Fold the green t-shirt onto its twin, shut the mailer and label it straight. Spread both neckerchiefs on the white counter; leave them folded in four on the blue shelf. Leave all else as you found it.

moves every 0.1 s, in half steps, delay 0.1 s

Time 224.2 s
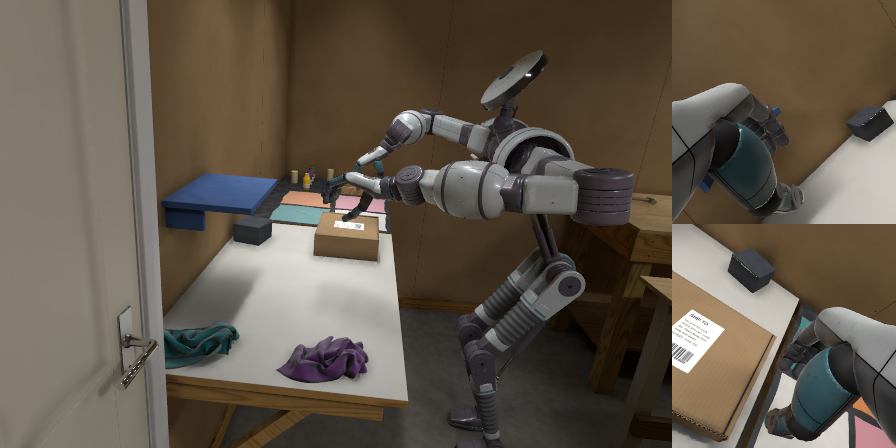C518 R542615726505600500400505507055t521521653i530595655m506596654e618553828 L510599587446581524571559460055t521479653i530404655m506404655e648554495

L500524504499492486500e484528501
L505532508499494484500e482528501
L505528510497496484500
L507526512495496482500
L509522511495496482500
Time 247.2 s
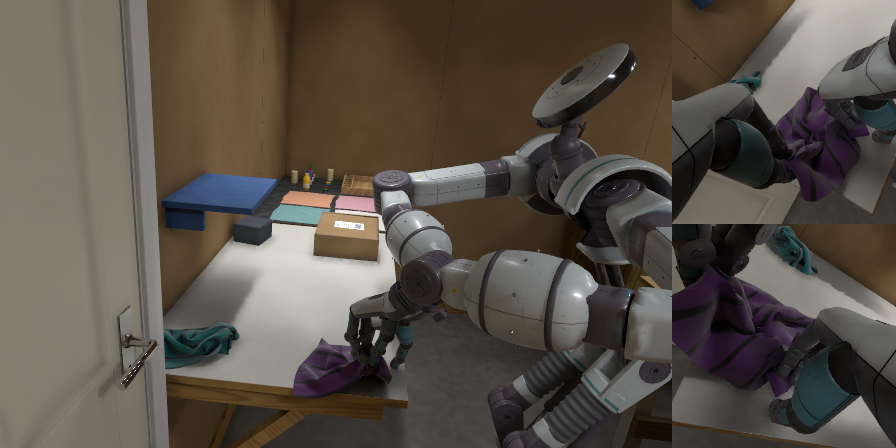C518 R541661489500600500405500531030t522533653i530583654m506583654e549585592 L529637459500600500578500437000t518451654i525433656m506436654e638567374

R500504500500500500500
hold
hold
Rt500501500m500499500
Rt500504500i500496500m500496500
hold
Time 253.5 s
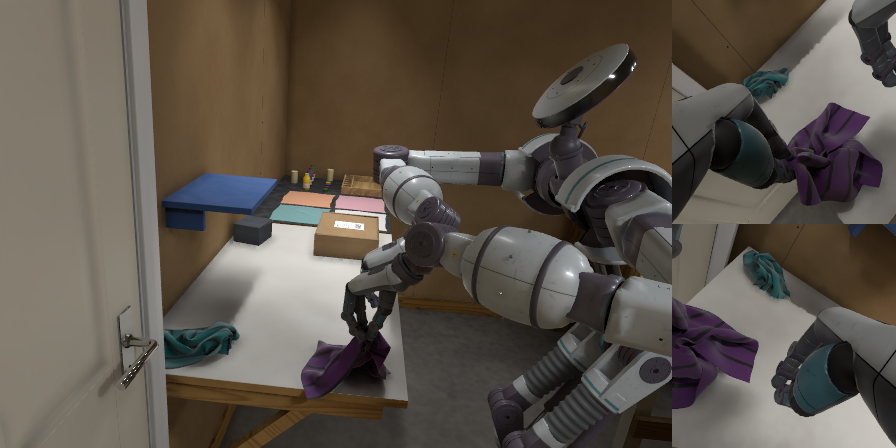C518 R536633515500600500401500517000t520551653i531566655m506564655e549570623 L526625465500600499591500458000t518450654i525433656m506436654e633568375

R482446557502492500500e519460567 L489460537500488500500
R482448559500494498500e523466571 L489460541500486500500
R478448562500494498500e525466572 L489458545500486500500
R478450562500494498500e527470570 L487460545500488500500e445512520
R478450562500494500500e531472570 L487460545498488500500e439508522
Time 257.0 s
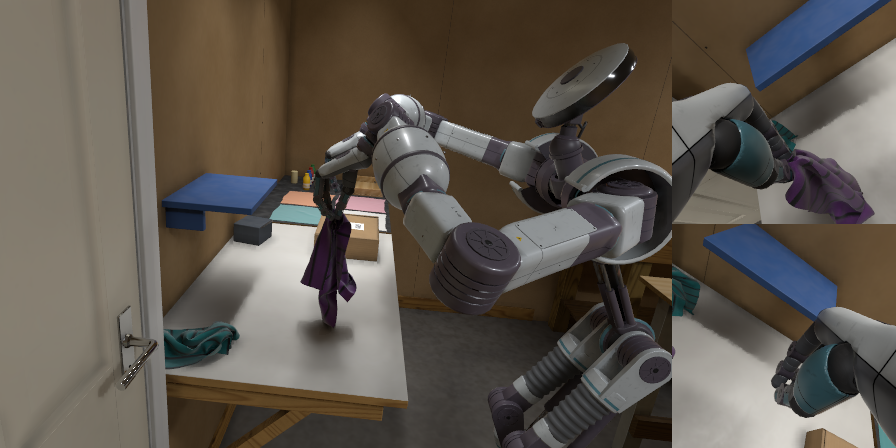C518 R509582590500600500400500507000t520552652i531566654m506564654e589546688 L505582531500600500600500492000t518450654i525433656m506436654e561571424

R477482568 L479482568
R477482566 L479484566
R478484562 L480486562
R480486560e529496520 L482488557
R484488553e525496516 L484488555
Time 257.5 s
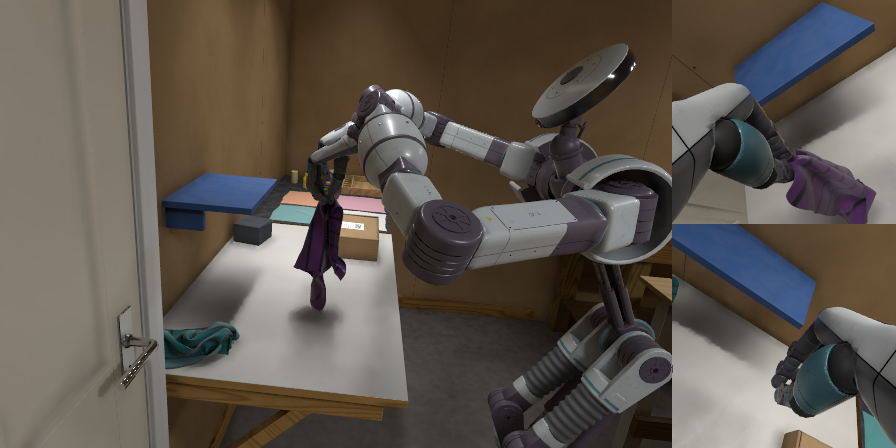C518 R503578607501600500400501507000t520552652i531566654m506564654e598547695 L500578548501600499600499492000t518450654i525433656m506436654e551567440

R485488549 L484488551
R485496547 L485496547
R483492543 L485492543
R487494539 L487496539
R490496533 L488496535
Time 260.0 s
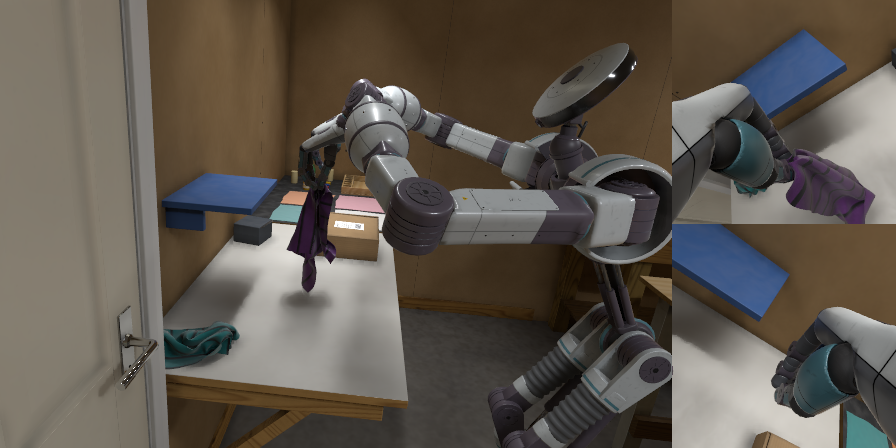C518 R496575628500600500400500507000t520552652i531566654m506564654e606549700 L493575568500600500600500492000t518450654i525433656m506436654e543562461

Ri499497500
hold
hold
Ri500498499
hold
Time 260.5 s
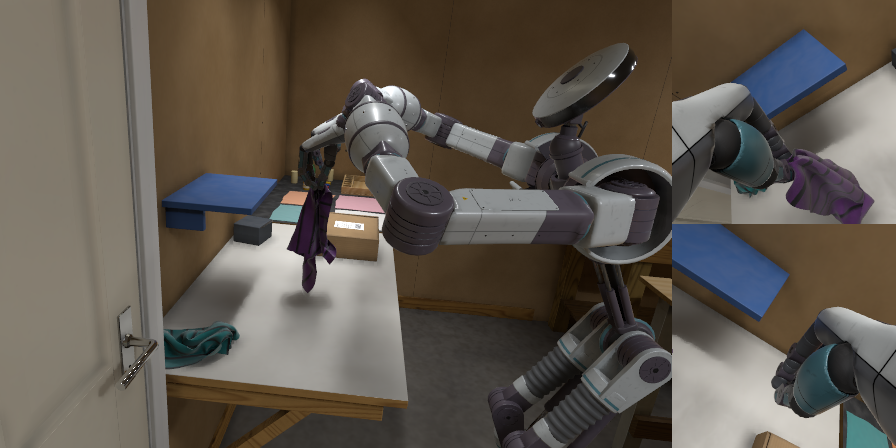C518 R496575628500600500400500507000t520551652i530565655m506564654e606549700 L493575568500600500600500492000t518450654i525433656m506436654e543562461

hold
hold
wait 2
R508504499502496502500t501501500i500500499m500501500
R514510497502492506500t501491501i500509501m500509501
R520518497503486508500t501480500i501518501m500519501e527508516
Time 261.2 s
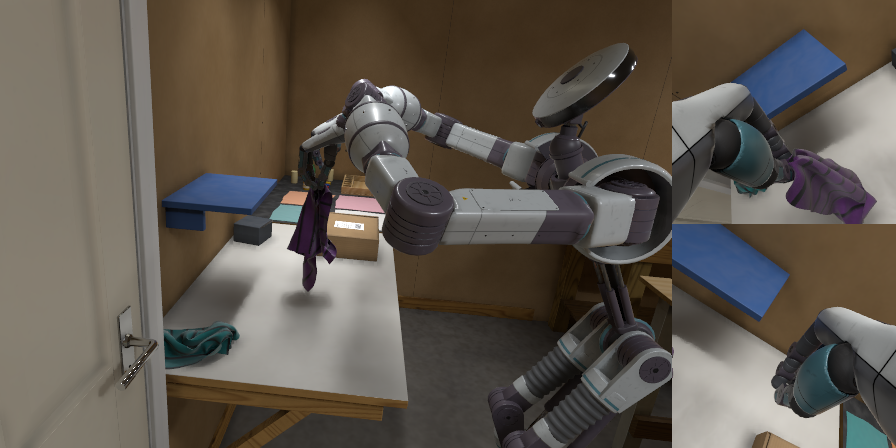C518 R497575627500600501400500506000t520551653i530565655m506564654e607549701 L493575568500600500600500492000t518450654i525433656m506436654e543562461

R526522496503484508500t500476500i500521500m500523500e533510520
R530526494505480510500i500516500e538516521
R531528492505478514500m500508500e544518523
R535532487505474516500t501497500i499503500
R539540485507470516500
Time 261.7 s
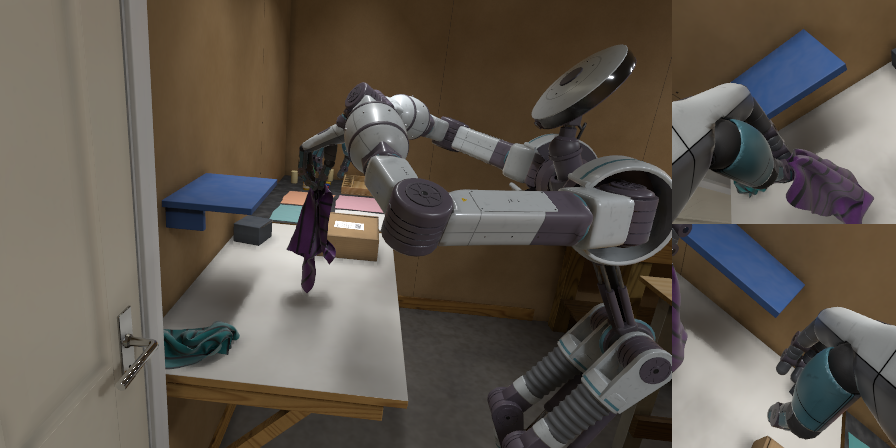C518 R503581626490599504401491490042t520527653i531589655m506589654e615552706 L493575568500600500600500492000t518450654i525433656m506436654e543562462

R541544481507468516500t501500500
R539542479507466518500
R534542476505466518500
R530542474505468518500
R526544474507468518500
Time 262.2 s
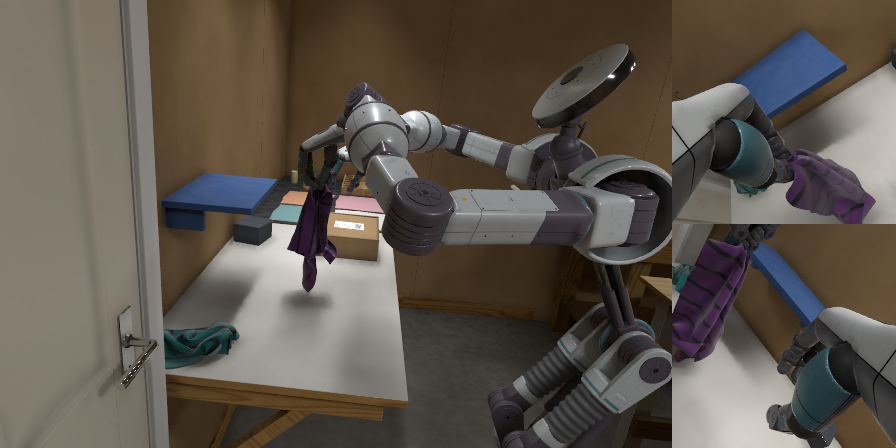C518 R512591621473596506411478461043t521526653i530590655m506589655e628559711 L493575568500600500600500492000t518450654i525433656m506436654e543563462

R524544472507468518500
R520544469511468517500
R517542463513470519500
R515542455517474519500e494510498
R512544445519474519500e480508495
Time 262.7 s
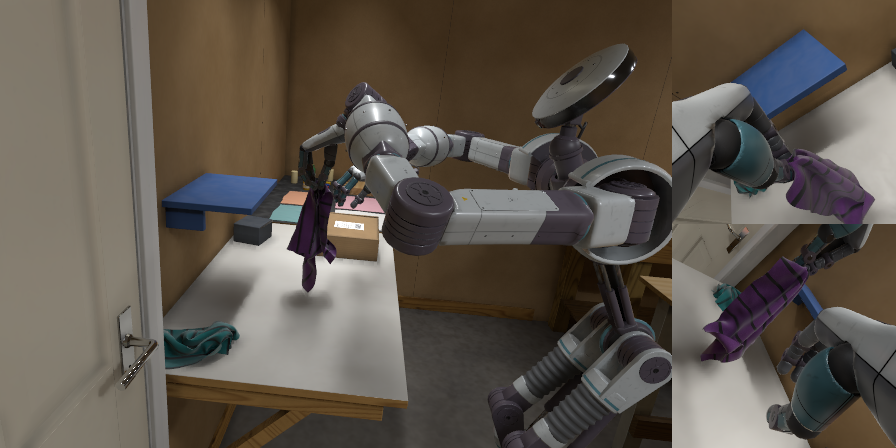C518 R518602613456590505430469436043t521526653i530590655m506589655e635563713 L493575568500600500600500492000t518450654i525433656m506436654e543562462

R511542435520474521500
R511546429520474521500
R509542423520474521500
R506542419519476519500
R504540419519476519500
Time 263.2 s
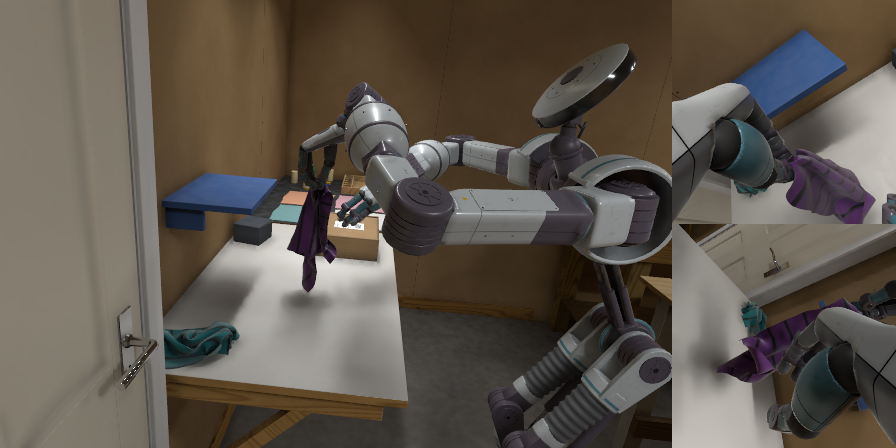C518 R520612596439579508453472416043t521526653i530590655m506589655e625568710 L493575568500600500600500492000t518450654i525433656m506436654e543562462

R504538421517476519500e440528470
R503534428515478519500e444524470
R499528436515480517500e448522470
R494524446513484511500
R489518455511490509500
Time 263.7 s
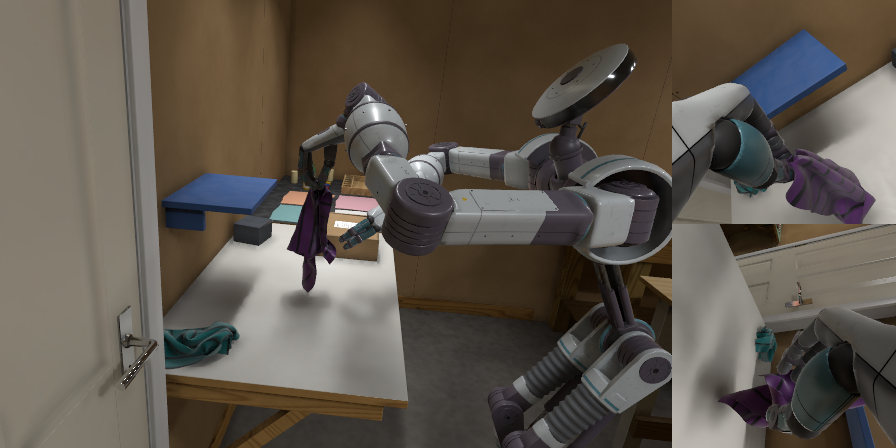C518 R520621576425566506475481405043t521526653i530590655m506589655e610576702 L493575568500600500600500492000t518450654i525433656m506436654e543562462

R487514463508494505500
R488510471506494504500
R493506482
R498502494
R500500500500500502500
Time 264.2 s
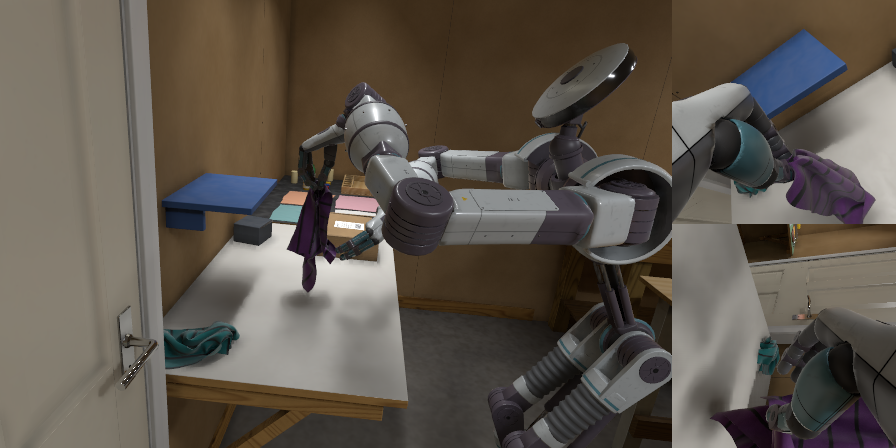C518 R517625567422562506482486403043t521526653i530590655m506589655e601579696 L493575568500600500600500492000t518450654i525433656m506436654e543562462

hold
hold
hold
R500504500500500502500i500497500m500499500
R500510500500500506500t500504501i500495500m500495500
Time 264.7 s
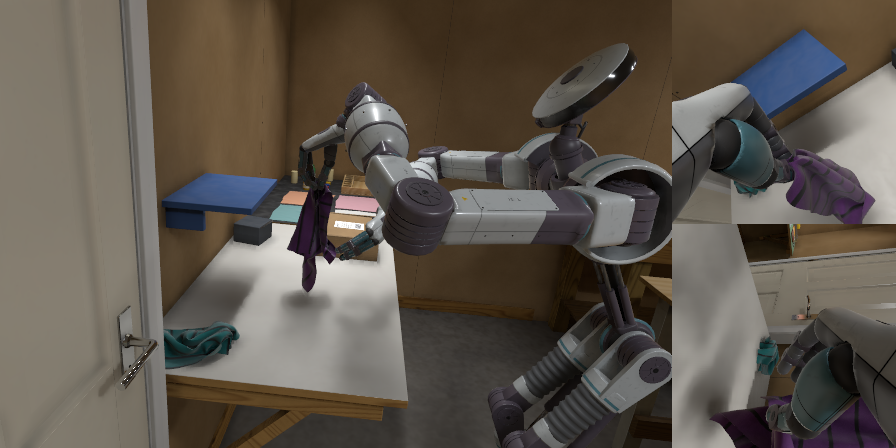C518 R517625567421561506482486403043t521526653i530590655m506589655e601579696 L493575568500600500600500492000t518450654i525433656m506436654e543562462

R500518500501500510500
R500522498503500514500t500504500
R500526498503500518500i500497499
R500526498501498520500t500502500i500499500
R498526498501498520500
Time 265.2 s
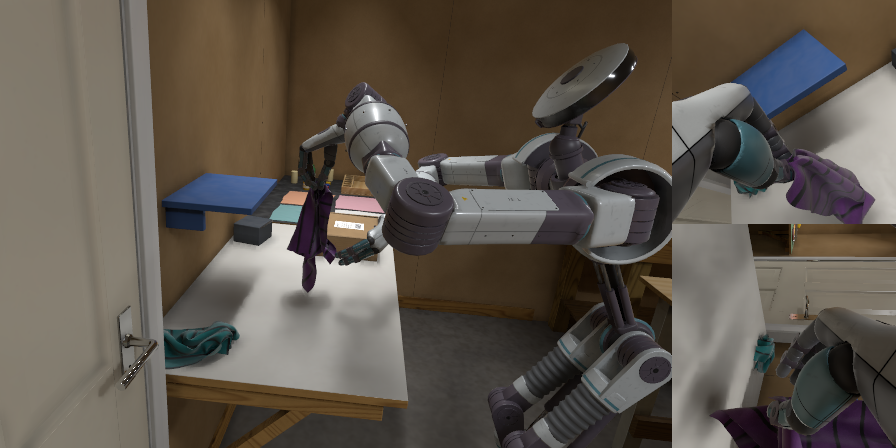C518 R516630567415552506484486402033t522531653i530584654m506584655e602587696 L493575568500600500600500492000t518450654i525433656m506436654e543562462

R496524498503500520500i500501500
R490522499503500520500e507538491
R486520499503500520500e505534492
R478520500503500520500
R474514500503498518500
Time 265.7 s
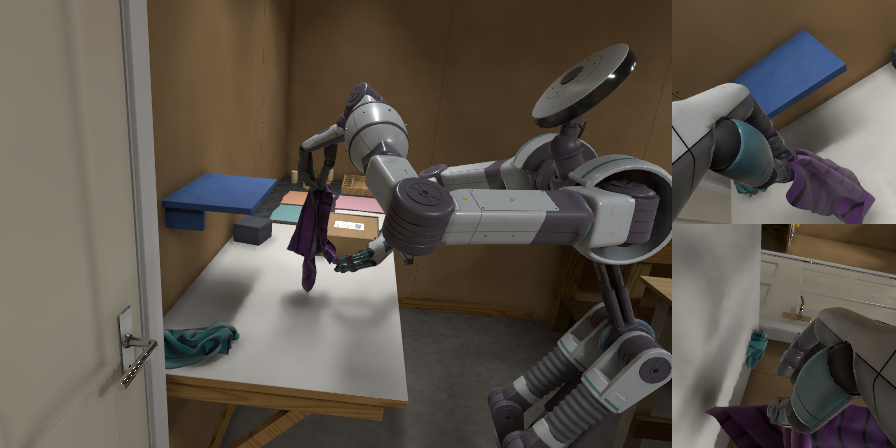C518 R514635566407536507487486402032t522532653i530584655m506584655e605597695 L493575568500600500600500492000t518450654i525433656m506436654e543562462

R470502500503498512500
R470490500
R474482502
R480484501
R490490501
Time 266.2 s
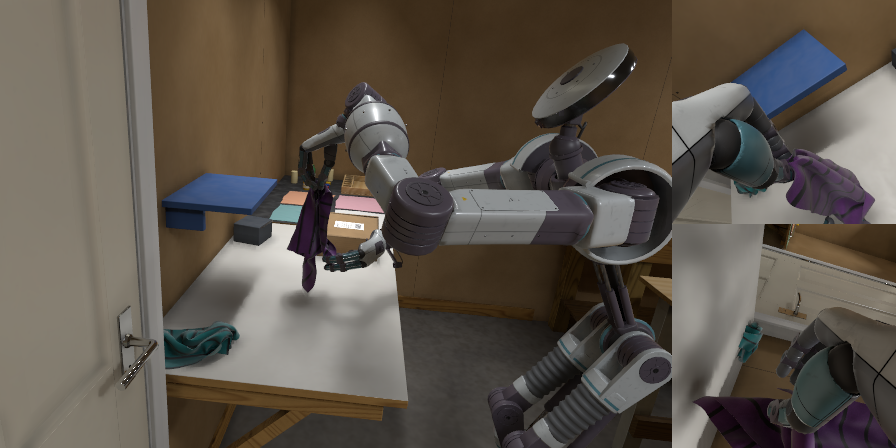C518 R506633566405529507489487401032t522532653i530584655m506584655e604600693 L493575568500600500600500492000t518450654i525433656m506436654e543562462

hold
hold
hold
Rt500504500i500497500m500496500
R498498500500502502500t500506500i500495500m500495500
R498496500m500495500
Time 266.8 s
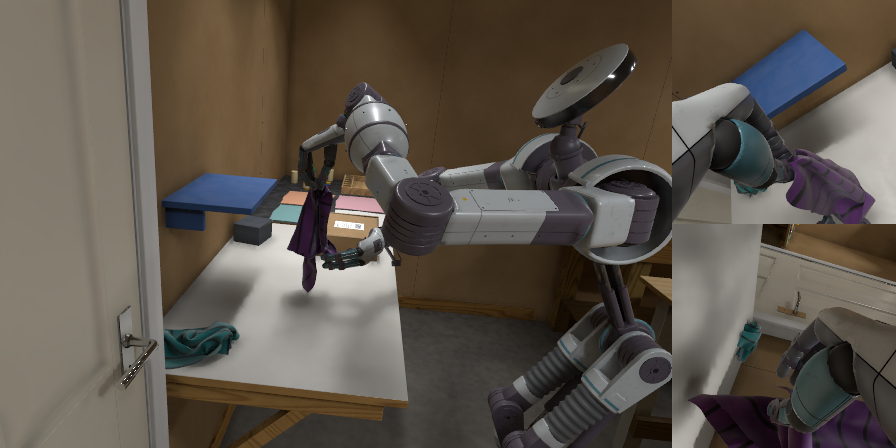C518 R505632566405529507489487401028t522534654i530583655m506582655e604599693 L493575568500600500600500492000t518450654i525433656m506436654e543562462

R498496500t500505500i500495500m500495500
Rt499505500i500495500m500495500
Rt499505500i500495500m500495500
Rt500505500i500495500m500495500
Rt500505500i500495500m500495500
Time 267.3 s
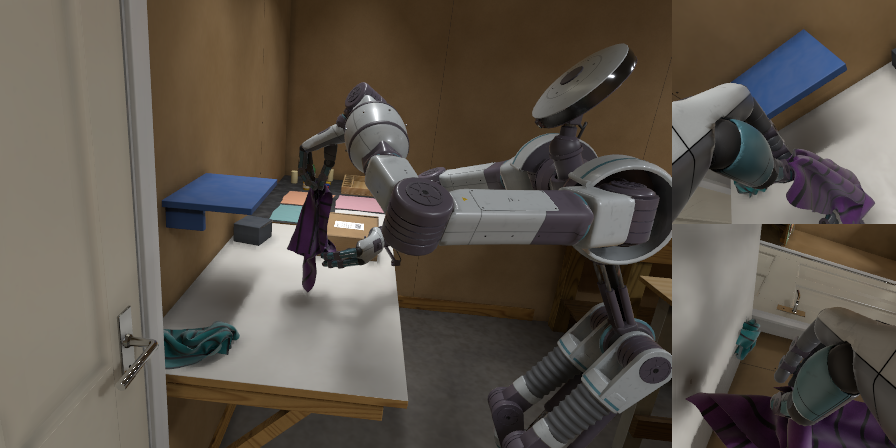C518 R505632567405529507488487402012t521542654i530575655m506574655e603600692 L493575568500600500600500492000t518450654i525433656m506436654e543562462

Rt500505500i500495500m500495500
Rt500505500i500495500m500494500
Rt500505500i500494500m500494500
Rt500505500i500494500m500494500
Rt500506500i500494500m500494500
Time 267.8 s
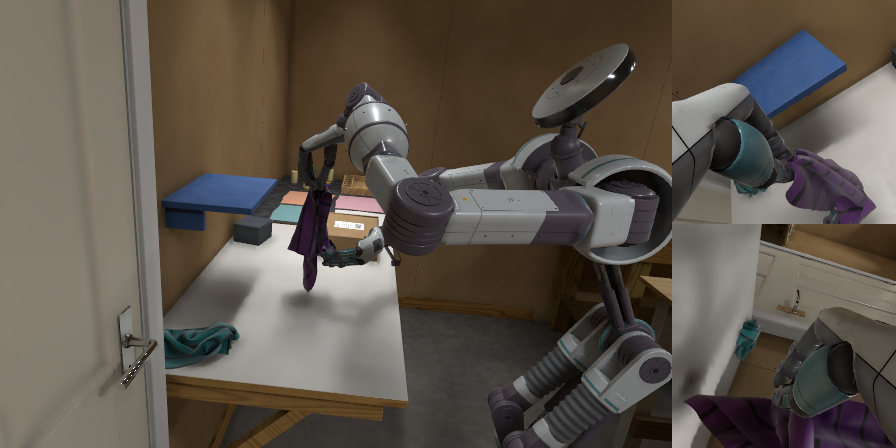C518 R505632567405529507488487402000t521549654i530567655m506565655e603600692 L493575568500600500600500492000t518450654i525433656m506436654e543562462

Rt500504499i500496499m500499499
Rt501515495i500489496m500496498
Rt503527490i499482493m501492496
Rt504534486i498477490m501489495
hold
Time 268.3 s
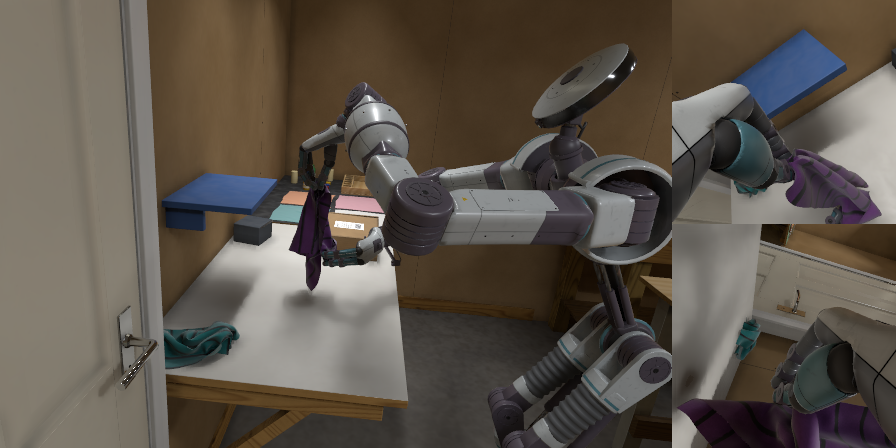C518 R505632567405529508488487402000t521551654i531564655m506562654e603600692 L493575568500600500600500492000t518450654i525433656m506436654e543562462

hold
hold
hold
hold
hold
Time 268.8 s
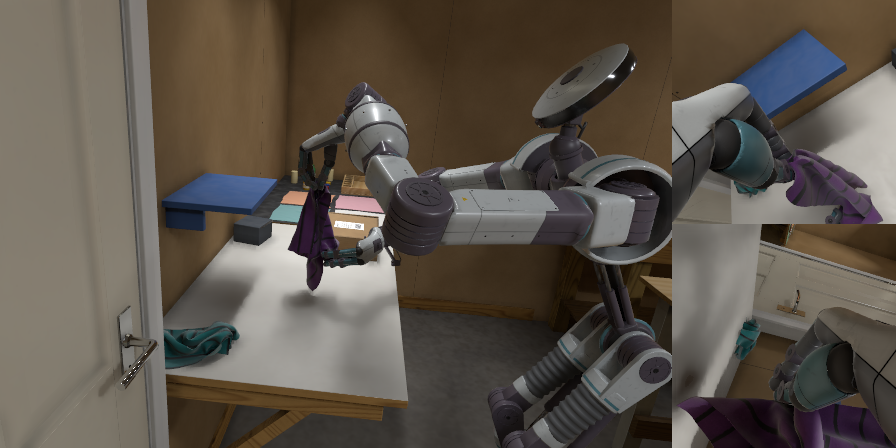C518 R505632567405529507488487402000t521553654i533561654m505562654e603600692 L493575568500600500600500492000t518450654i525433656m506436654e543562462

hold
hold
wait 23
R500500502
R505498508500500496500
R507496514500500494500
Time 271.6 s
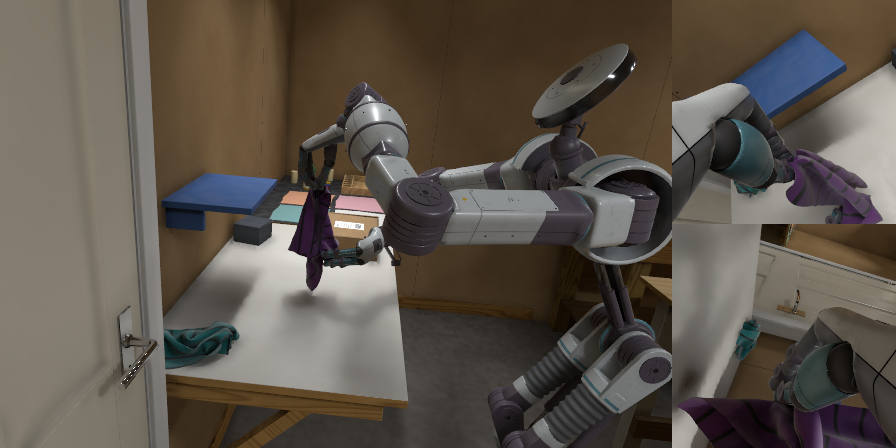C518 R505632567405529507488487402000t521553654i533561654m505562654e603600692 L493575568500600500600500492000t518450654i525433656m506436654e543562462

R510492521499500492500 L500502500
R512492525501498490500
R514488531501498486500e516450525 L500504500
R515486537501498484500e520442529 L500504498
R513484545501498482500e524436528 L500506498
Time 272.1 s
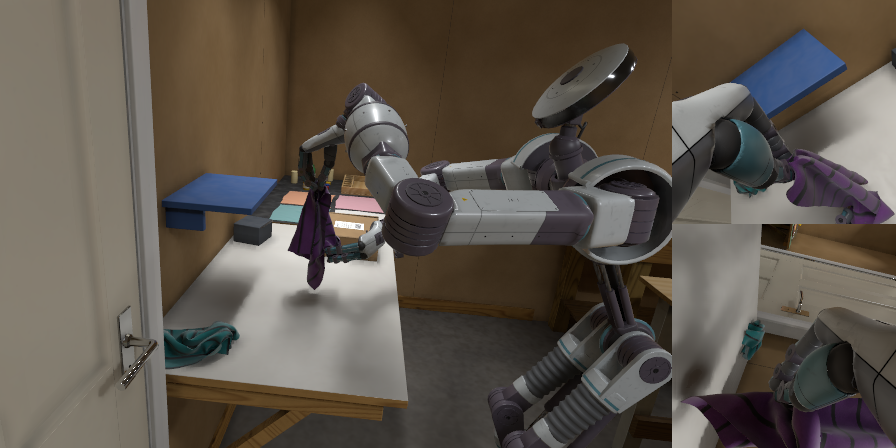C518 R508630572407536507488488401000t520553654i533561654m505562654e607592697 L493575568500600500600500492000t518450654i525433656m506436654e543563461

R512480549501498480500 L500506498
R510476551500498478500 L500504500500500502500
R506476552500498474500 L500504498
R502476552500496474500i496482492e527426520 L500506498
R498474550498496474500e527438516 L500506498
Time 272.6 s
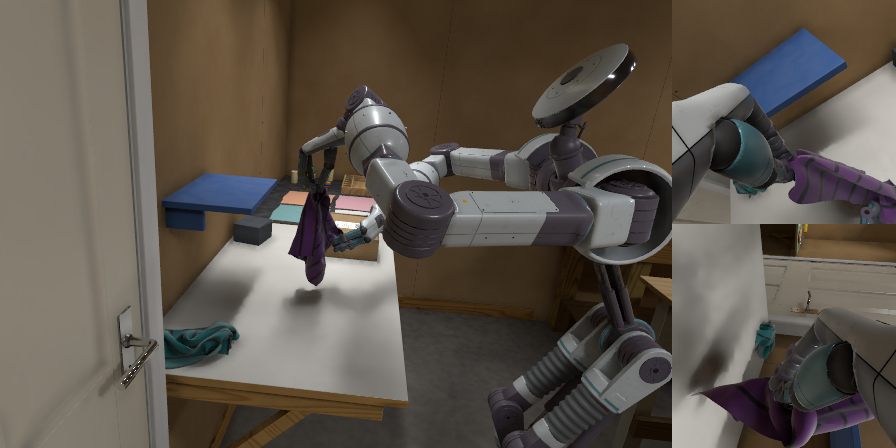C518 R511626585415552505488491401000t520553654i533561654m505562655e614575705 L493577568500600500600500492000t518450654i525433656m506436654e543564461

R495476546498494474500i497481491e523444512 L500504500
R493476545498494474500i500480491e517438509 L500504500
R493474543498494476500 L500502498
R491474541498496478500 L500504496
R491472539498496478500
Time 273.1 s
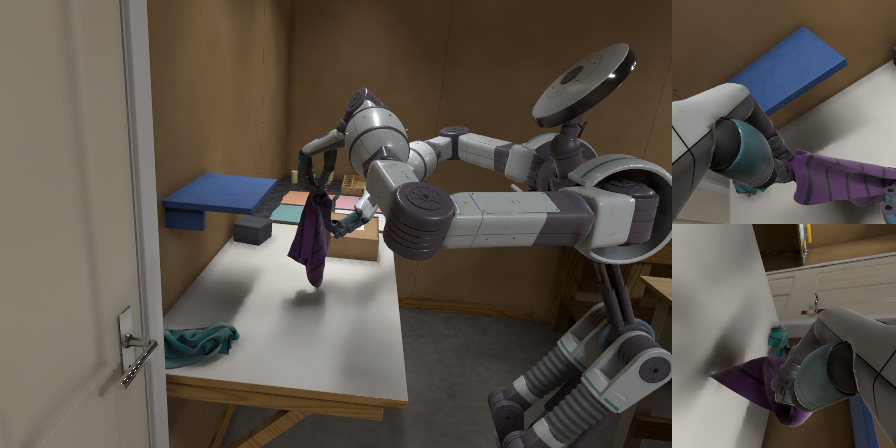C518 R511620597428569501491491401000t518553653i529563655m505562655e621559708 L493578567500600500600500492000t518450654i525433656m506436654e543564460

R489472539498494476500e506482502 L500504498
R487468541498494474500 L500506500
R487464543498492470500 L498508500
R481454539496492468500 L498504498
R478454536496492466500 L500508496
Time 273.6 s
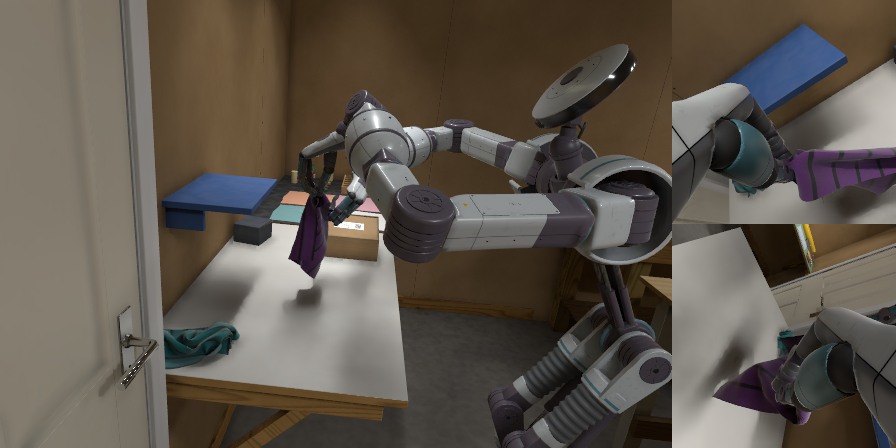C518 R509612608444583496494491401000t518553653i529563655m505562655e622553709 L493579567499600500600501492000t518450654i525433656m506436654e544565459

R476452534495492464500 L500510496
R474450532495490464500e454478477 L500510496
R470448530496490466500 L500510498
R468446528496492466500 L500510498
R470454524496494468500m502489494 L500512498
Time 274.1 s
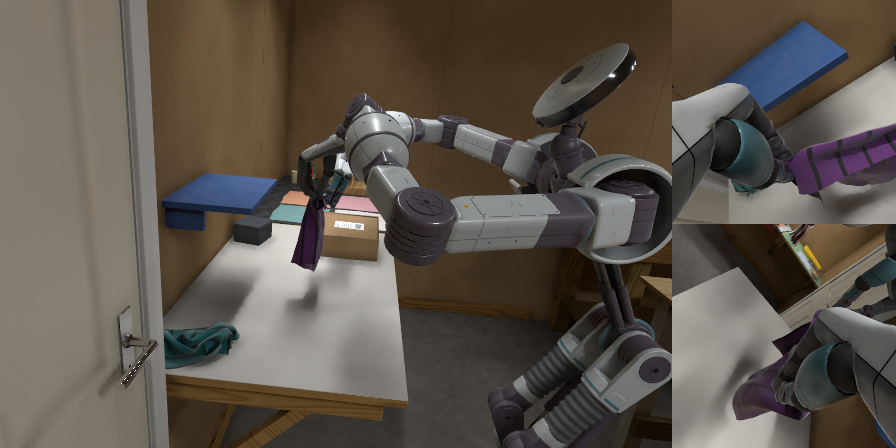C518 R504600616471595488499487401000t518553653i528563655m505562655e613549704 L493581566499600500600501492000t518450654i525433656m506436654e544566458

R469456520498494472500 L500508496
R473462514498494476500e449478465 L500506498
R477466510499494480500 L500506498
R482472507499496484500 L500504498
R486480505499498488500 L500504498
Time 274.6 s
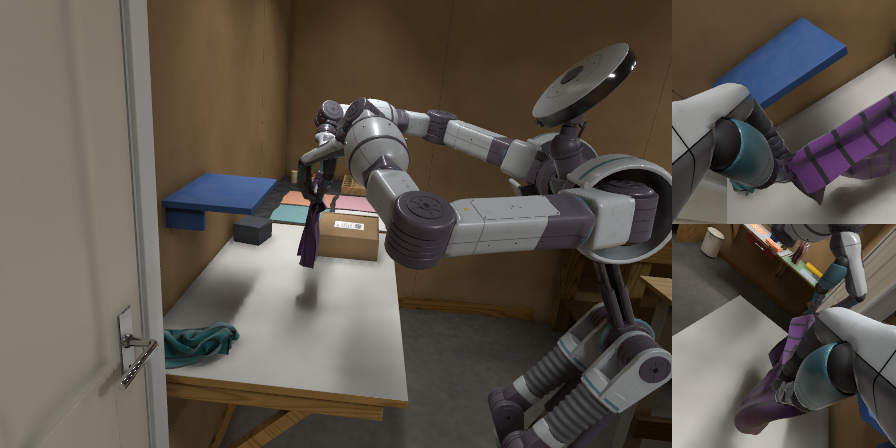C518 R498588621494598483501483402000t518553653i529563655m505562655e600545696 L493584566500600500600500492000t518450654i525433656m506436654e544568458

R492488505
hold
R500500502502500498500
hold
hold
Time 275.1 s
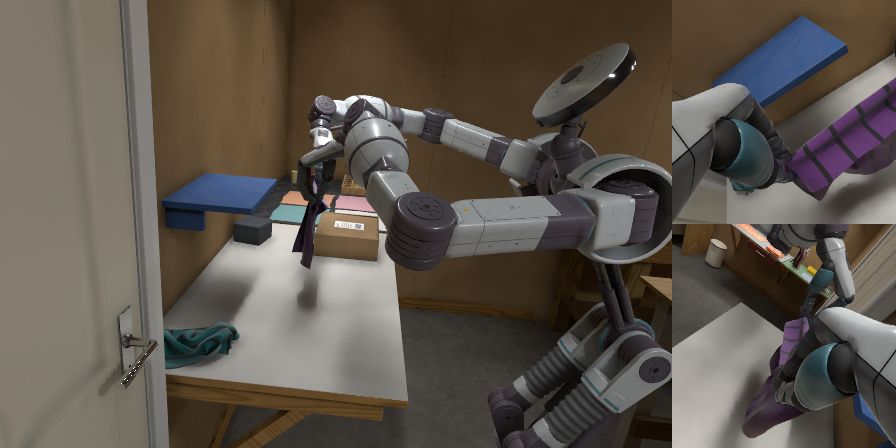C518 R497586622500598482501482402000t518553653i528563655m505562655e596544693 L493584565500600500600500492000t518450654i525433656m506436654e544568457

hold
hold
hold
hold
hold
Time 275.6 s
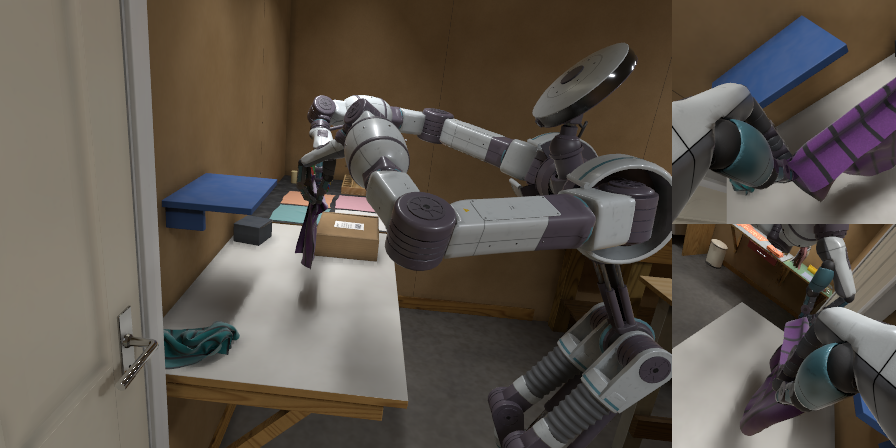C518 R497586622501598483501483402000t518553653i528563655m505562655e596544693 L493584565500600500600500492000t518450654i525433656m506436654e544568457

hold
hold
hold
hold
hold
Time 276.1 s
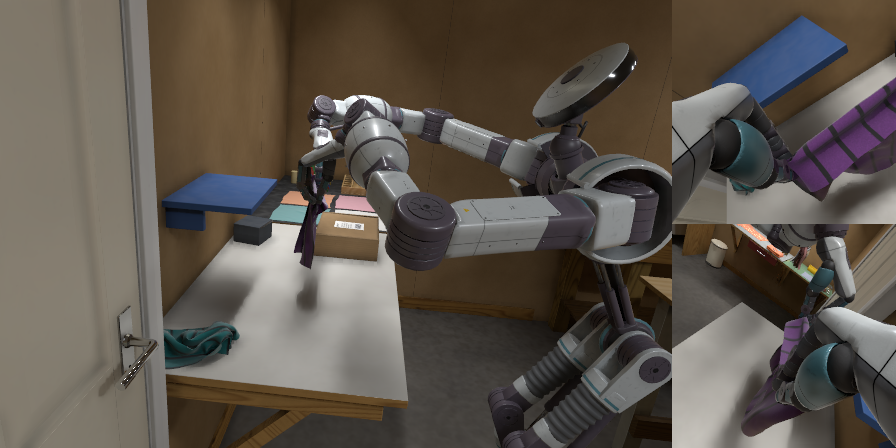C518 R497586622501598483501483402000t518553653i528563655m505562655e596544693 L493584565500600500600500492000t518450654i525433656m506436654e544568457

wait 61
L500502500
R496502502500502500500 L496508504
R490506507500504500500 L491516509
R483510513500506500500 L483526515
R479512518500508500500 L477536520
R477512518500510500500 L473540522
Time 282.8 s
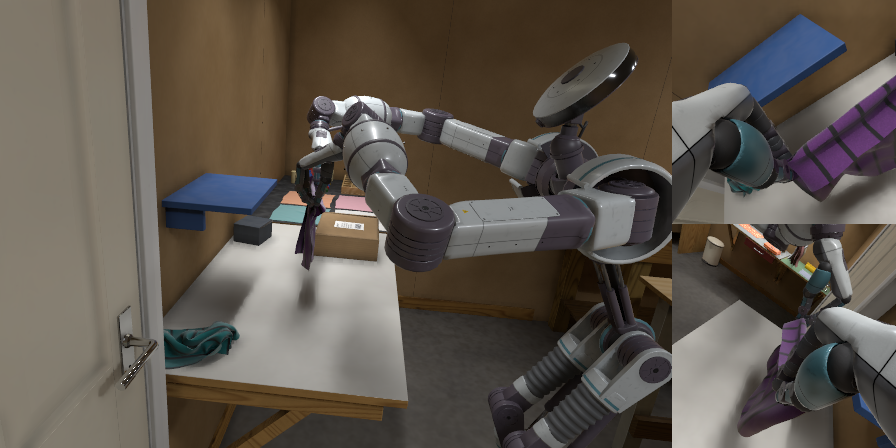C518 R495587623500598483499483402000t518553653i528563655m505563655e595545693 L491587567500600500600500492000t518450654i525433656m506436654e544570459

R477512518500510500500 L473540522
R477510518500510502500e498498498 L475538522e495512518
R477510518500510502500e498496498 L477538520502498500500e497512516
R479510516500510500500 L475538522
R479510516500510500500 L475536522
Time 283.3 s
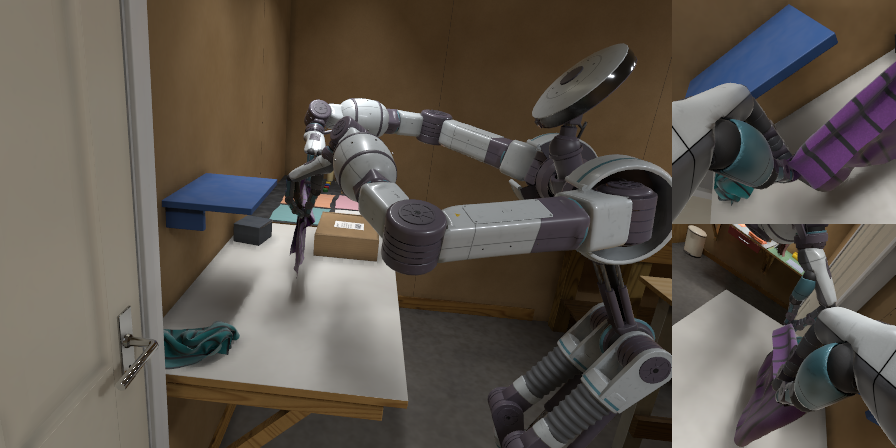C518 R489590628498598483490482402000t518553653i528563655m505563655e595545692 L484598573500600500600500493000t518450654i525433656m506436654e543574464

R483512515500508500500 L481532517
R487508511 L487520511
R494502504502502502500 L494510504
R500500500502502502500
hold
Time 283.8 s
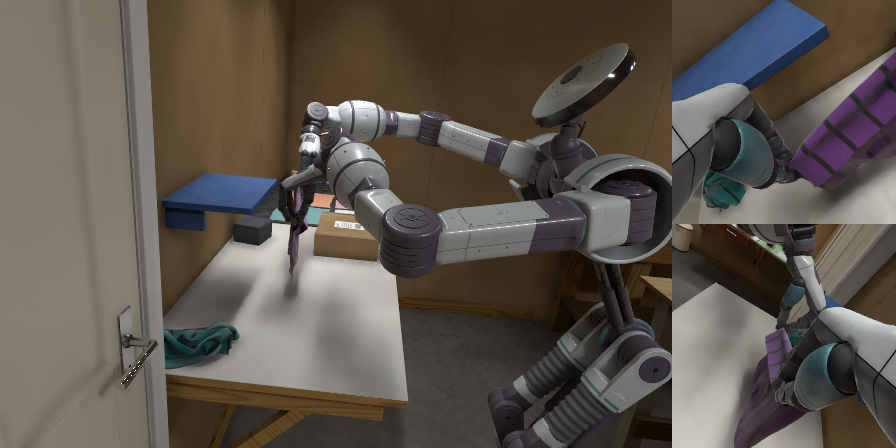C518 R485592631497598483485483403000t518553653i528563655m505563655e594546692 L479604577500600500600500493000t518450654i525433656m506436654e543577468

hold
hold
hold
hold
L500500500
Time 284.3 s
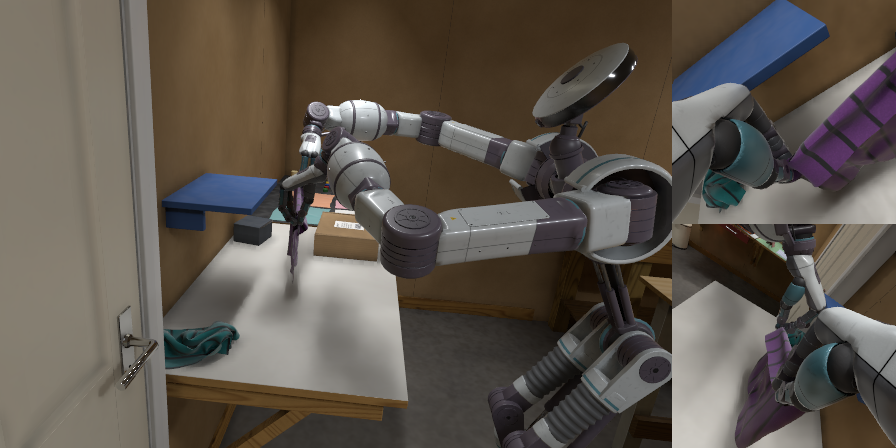C518 R485592631497599483485483403000t518553653i528563655m505563655e594546692 L480604576500600500600500493000t518450654i525433656m506436654e543577468

hold
hold
hold
hold
hold
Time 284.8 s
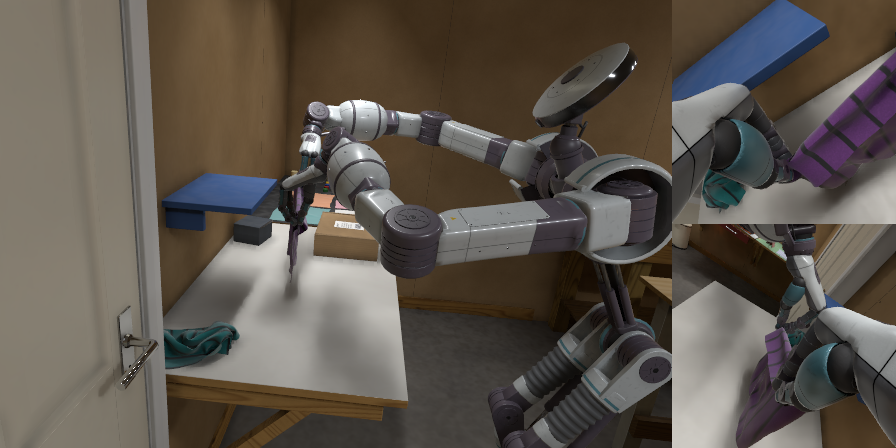C518 R485592631497599483485483403000t518553653i528563655m505563655e594546692 L480604576500600500600500493000t518450654i525433656m506436654e543577468

hold
hold
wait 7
R500504500498502500500 L502504500
R502508500496502500500 L502510500
R506514502492502501500 L504514500500500498500
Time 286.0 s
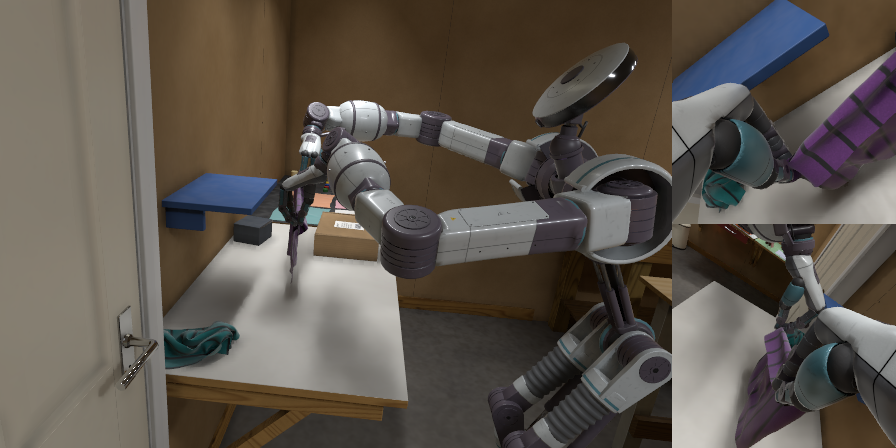C518 R485592631497598482484482403000t518553653i528563655m505563655e594546692 L480605576500600500600500493000t518450654i525433656m506436654e543578468

R508516501492504501500 L506516500
R510520503490504501500 L508520499500500496500
R510522501488504503500 L510524499
R512530501486506503500 L512528499498502496500
R516532503486506503500 L512530499498502496500e502510496
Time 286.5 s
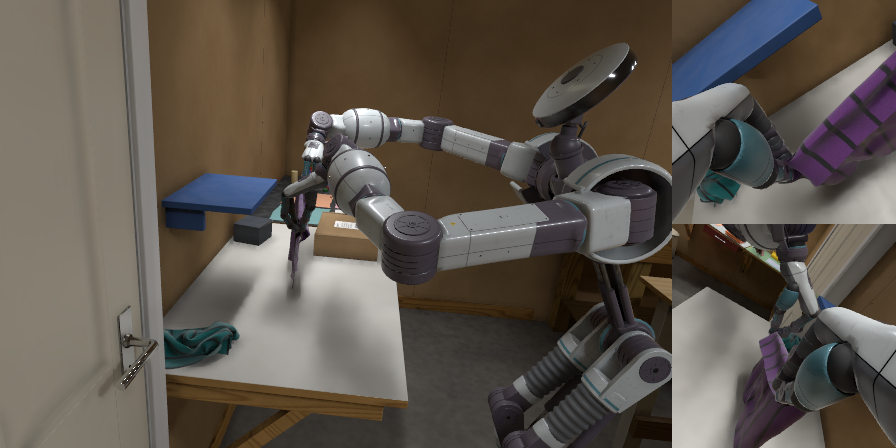C518 R487597631495597474481474405000t518552653i528563655m505563655e598551695 L482610576502600500600498493000t518450654i525433656m506436654e543580468

R520534503484506503500e534542524 L514530499500500496500e502510494
R520532503484508503500e534542524 L516530499500500496500e504512494
R520532501486506503500 L518530497500500496500
R522530498490504503500 L518528497500500496500
R524534498494504500500 L520530495500500494500
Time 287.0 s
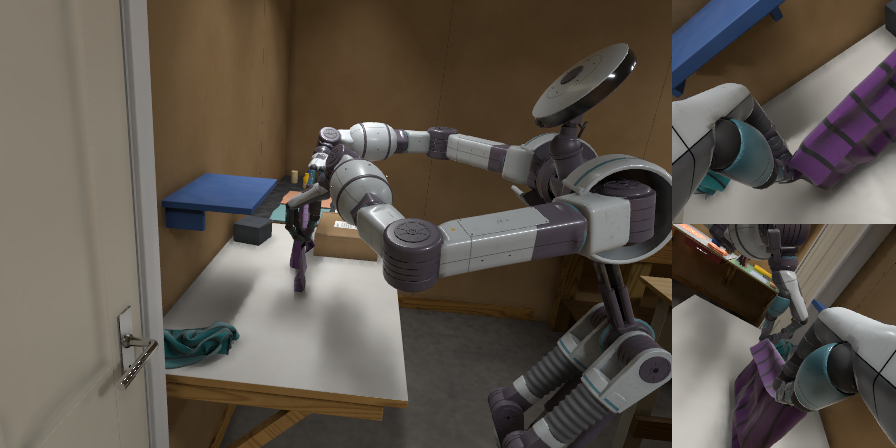C518 R492606631490592463477462410000t518552654i528563655m505562655e606560701 L486618576506600499600494492000t518450654i525433656m506436654e544584466

R526532496494504500500 L520530495
R526532496 L520528495500500496500
R528532498496504502500 L522526494500500496500
R530530496494504502500 L522526494500500496500
R532532496494504500500e531528514 L524528494500500496500
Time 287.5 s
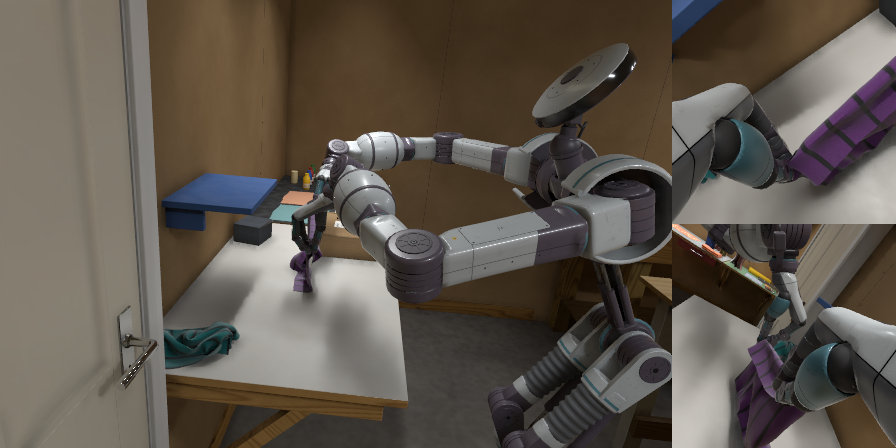C518 R499614630488591460474458413000t518552654i528563655m505562655e613565705 L492626574510600499599490492000t518450654i525433656m506436654e546589464

R530532494494502500500e529524512 L524526494500500496500
R532534494496504502500 L524526494500500496500
R533530492496504502500 L526526492500500494500e505508490
R537530491496504500500 L528524492
R535530491494502500500 L528520492500500496500
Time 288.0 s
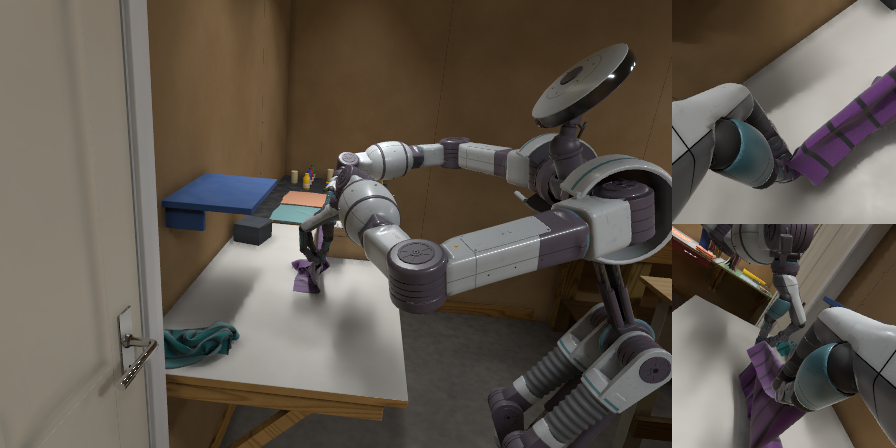C518 R507622628486589457472455415000t518552654i528563655m505562655e622570709 L498633573513599499599487492000t518450654i525433656m506436654e547593461

R535530491494502500500 L526522492500500496500
R534526494496502500500 L524520492500500496500
R532524494496504502500 L522518492
R528520494 L520514495500500496500
R524518494496502500500 L518510495
